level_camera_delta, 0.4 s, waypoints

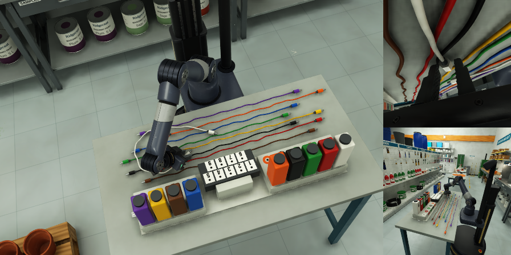R -162 1423 795, 48 70 52, -74 0 68, 24. Base. Camera 1443, -8 83 54, 100 10 0

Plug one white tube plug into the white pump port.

R500501500500500500476 B500500500
